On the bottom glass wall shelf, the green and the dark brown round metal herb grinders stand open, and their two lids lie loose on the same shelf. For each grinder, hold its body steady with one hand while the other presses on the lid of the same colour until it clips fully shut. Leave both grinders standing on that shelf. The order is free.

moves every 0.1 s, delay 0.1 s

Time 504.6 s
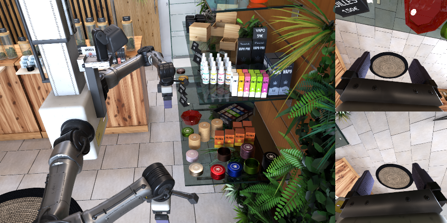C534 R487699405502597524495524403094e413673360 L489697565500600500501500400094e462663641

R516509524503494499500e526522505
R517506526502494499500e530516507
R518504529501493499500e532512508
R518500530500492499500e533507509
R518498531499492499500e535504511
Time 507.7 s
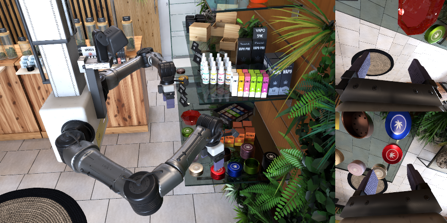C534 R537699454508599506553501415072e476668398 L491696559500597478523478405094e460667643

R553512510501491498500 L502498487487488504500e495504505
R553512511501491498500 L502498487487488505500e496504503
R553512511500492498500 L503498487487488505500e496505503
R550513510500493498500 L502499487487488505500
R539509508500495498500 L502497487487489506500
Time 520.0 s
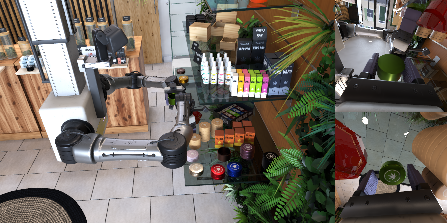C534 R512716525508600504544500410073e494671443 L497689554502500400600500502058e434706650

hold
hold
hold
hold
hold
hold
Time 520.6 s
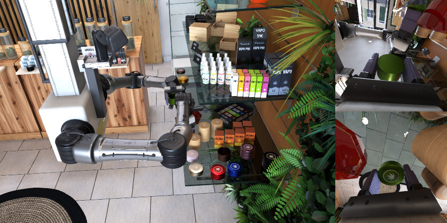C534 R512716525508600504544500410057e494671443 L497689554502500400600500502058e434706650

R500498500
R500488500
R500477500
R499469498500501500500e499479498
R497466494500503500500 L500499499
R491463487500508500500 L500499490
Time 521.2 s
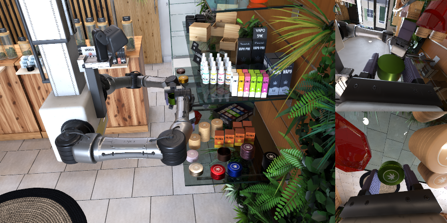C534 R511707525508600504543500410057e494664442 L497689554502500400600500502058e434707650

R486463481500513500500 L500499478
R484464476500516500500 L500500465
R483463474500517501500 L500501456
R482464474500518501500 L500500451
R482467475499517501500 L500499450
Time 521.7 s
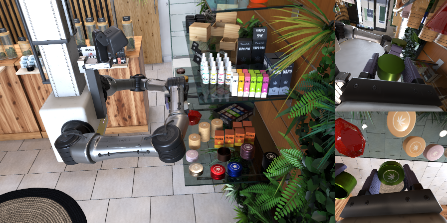C534 R504687513509600503519501402057e490653431 L498689539501500400600500501058e446711642

R486475480499513500500 L500500450
R491483487500508500500 L500500451e532495473
R495492494500504501500 L500500452
L500500456
R500501500 L500501465
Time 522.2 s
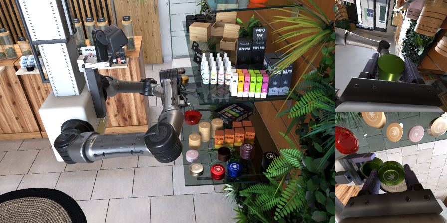C534 R498677506508600500502500400057e488648426 L498689513501500400600500501058e463709628

L500500476
L500500489
L500500497
hold
hold
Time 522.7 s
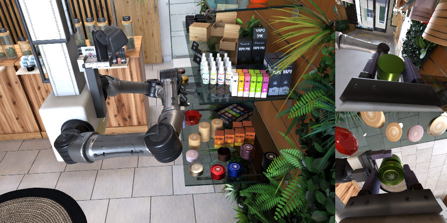C534 R498677506508600500502500400057e488648426 L498689504502500400600500502058e467708624

R500504500
R500508500
R500510500
R500508500
R500507500
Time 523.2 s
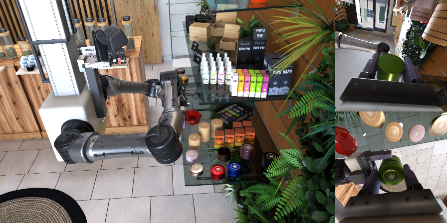C534 R498681506508600500502500400057e489650426 L498689504502500400600500502058e467708624

R500507500
R500508500
R500509500
hold
hold
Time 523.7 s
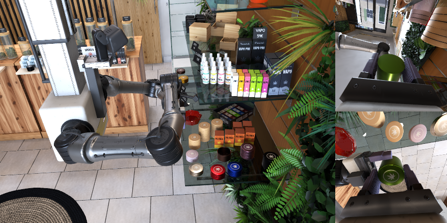C534 R498682506509600501502501400057e489651425 L498690504502501400600500502058e467708624

hold
R500501499
R500496499
R500497499
R500499500
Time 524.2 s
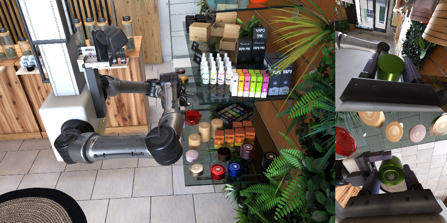C534 R498681506509600500502500400057e488650425 L498689504502500400600500502058e468707624

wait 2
R500501500
R500502500
hold
L500500500500500499528
hold
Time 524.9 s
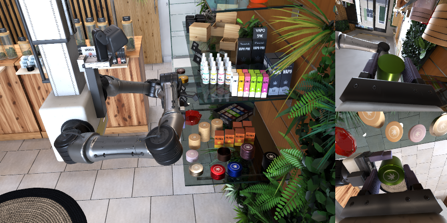C534 R498681506509600500502500400057e489650425 L498689504502500400600500502058e467708624

hold
L500499500
hold
hold
L500500500500500500500
hold
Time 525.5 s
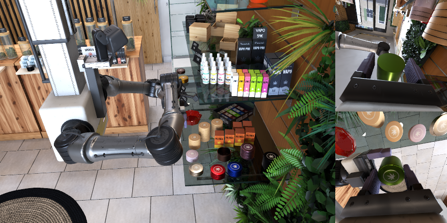C534 R498682506508600500502500400057e489650426 L498689504502500400600500502082e467708624

hold
hold
R500499498 L500500502
R500500490 L500500513
R501501479 L500501525501500499500
R504503468502499499500 L500502534504500496500
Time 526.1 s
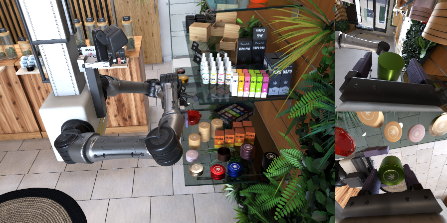C534 R499682503508600500502500400057e487651421 L498689508502500400600500502086e464708627

R509504461503499498500 L500503535507501493500
R515505458503498497500 L500503526511501489500
R519506459503498497500e480510463 L500504514513501487500
R523507461503497497500e480511466 L501504507514502486500
R525507462503497497500e481511471 L500504504513503487500
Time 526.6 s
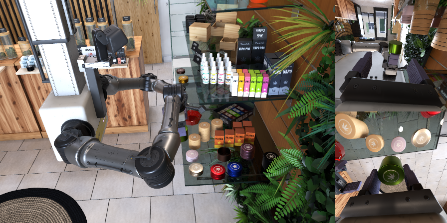C534 R506684483512599506505506400057e478657402 L498691521502517401599483499086e460700636

R526506464502497498500e483511475 L500504504513504487500
R528506466502497498500e486510481 L499504505514504487500
R533506472501497499500e492508489 L500504505514504487500
R538506477501497500500e499506498 L500503505514505488500
R542507482500498500500e505504505 L500503505514506488500
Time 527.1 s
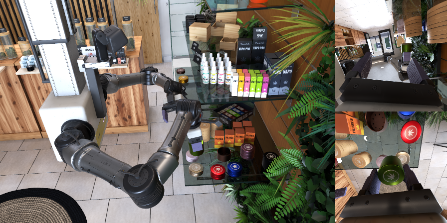C534 R521688466514598511511509401057e473662394 L498693523502541409592463485086e463691637

R543508485498499500500 L500503505513507488500
R544508489497499500500 L500504505513507489500
R544507493497499500500 L500504505514508489500
R545507495497499500500 L500503505514508489500
R546508497497499500500 L500503505514509490500
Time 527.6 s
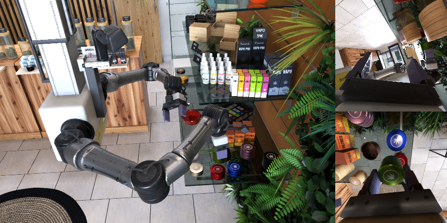C534 R544692460513599508514506401057e480663403 L497695525501562421579451463086e467684635

R546509497497499500500 L500503505514509490500
R545508497497498500500 L500503505513510491500
R544506498498498499500 L500503505513510491500
R540505499498499498500 L500503505514510492500
R529508500498499498500 L499503505514511492500
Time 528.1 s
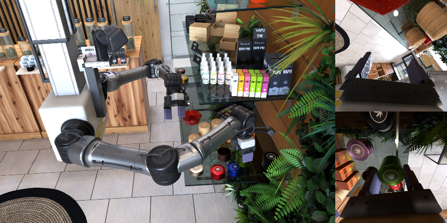C534 R567696458512599505517503401057e490663423 L497697528501579439562452438086e471678631

R516513500498499500500 L499503505513512492500
R505519500498499503500 L499503505513512493500
R500522501499499504500 L499503505514512494500
R501520501499499503500 L500502505514512495500
R504515501 L500502505514512495500
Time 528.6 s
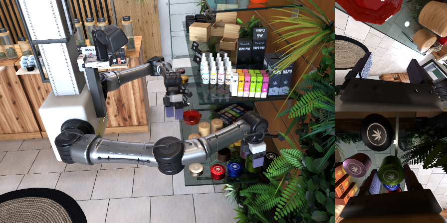C534 R573705458509600502519500402057e492667431 L497698531501592460541464416086e476672626

R504509500 L500502506513512496500
L500502506513513496500e507485488
Re501496501 L500502506514513497500
L500502506514513498500
L499501506513513498500
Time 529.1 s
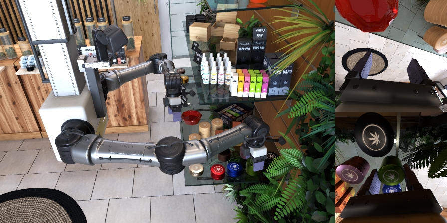C534 R575708458508600502519500402057e493668433 L497699534500599484518484403086e480665620

L499502505512512499500
L499501503509509499500
L500501502505505500500
L500500502502502500500
hold
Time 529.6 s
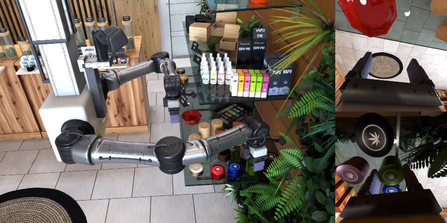C534 R575708458508600502519500402057e493668433 L497700536500600500502500400086e482663616

hold
hold
R500501500500500500516 L500501490500504500487
L502502480500508499500
R499496500500500497500 L507502469499512497500
R496490500501500493500 L511501463498515496500
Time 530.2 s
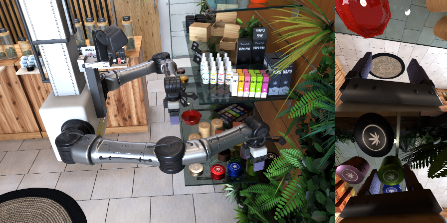C534 R575708458509600502519500402061e492668432 L498700531501600500494500400079e485663609

R493485498502500488500 L513501460499518496500
R490483497504500485521e483494454 L515500461499518496500
R482481497507503486500e478495451 L515500464499518496500
R473481497510506491500 L515500466499518496500e507497470
R467487496512508498500 L515500468499517495500
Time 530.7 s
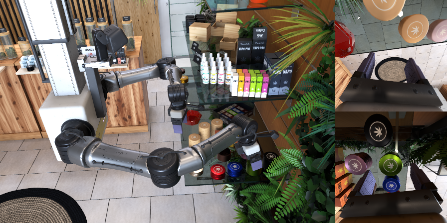C534 R568700457530595508516504401094e484666409 L505701511507600497463499407073e491663592

R465491495513509503500 L516498471500517494500
R464498494513510507500 L515501473500517494500
R463499495513510508500 L515500474500517493500
R462500494513510509500 L516502475501517492500
R462500494513510510500 L518503476502516492500
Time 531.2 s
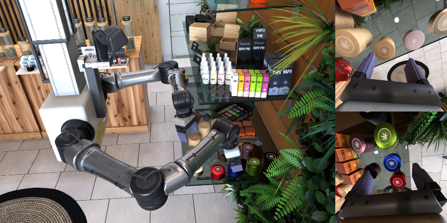C534 R550697454526593524498526403094e473669393 L514701497516598493437505423073e493662579

R462500494513510510500 L524509473500515494500
R462501494512510510500 L531513471499514497500
R462501494512510511500 L537513474499512500500
R462500494512510511500 L540509478499511502500
R464500494511509511500e472501479 L542506486500509505500
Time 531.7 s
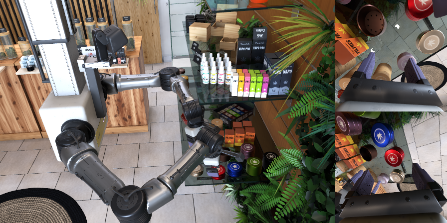C534 R530697451515590541475543413094e459673380 L529706483520597489420510441073e494666564

R466500495510508511500 L542503492501507508500
R465500495510508511500 L537501496501505508500
R463500494510508512500 L528501497500504505500
R462499493509508513500 L516501499500503502500
R464499494509508513500 L506501500500501501500
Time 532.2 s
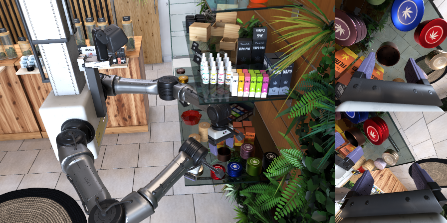C534 R511697447505584554453550427094e445673370 L547707480507599488413500451073e491667547

R471499496507507511500 L502500501
R480499497505504507500
R489499498503502504500
hold
hold
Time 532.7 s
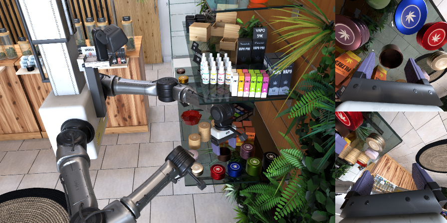C534 R500696445499579561440549437094e437673367 L548707480507599488413500452073e491667546

hold
L499508499
L499517497
L499521497
L499517499
